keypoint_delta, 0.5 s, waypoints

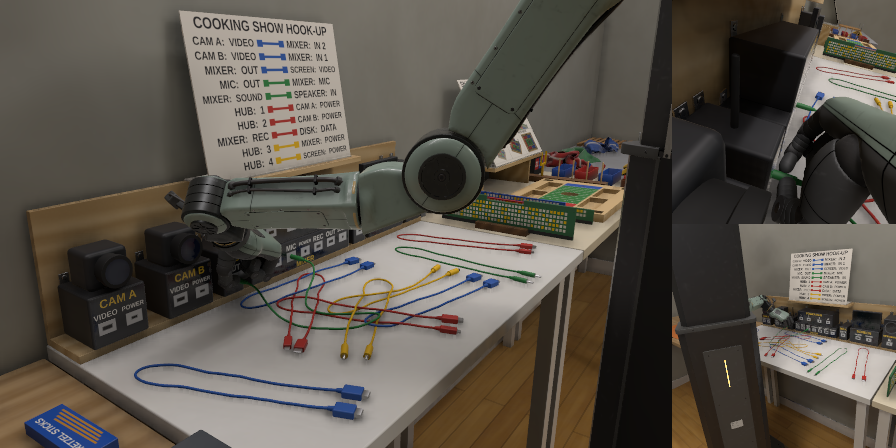R -183 385 966, -27 91 32, 65 -7 75, 0, tips 18 42 128, 25 66 132, 8 55 75, -13 52 67. Base. Camera 426, 0 27 96, 100 1 0

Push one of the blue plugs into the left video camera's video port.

R524472481487501485513498515t504488500i498515499m500498512r500496512 B500500500
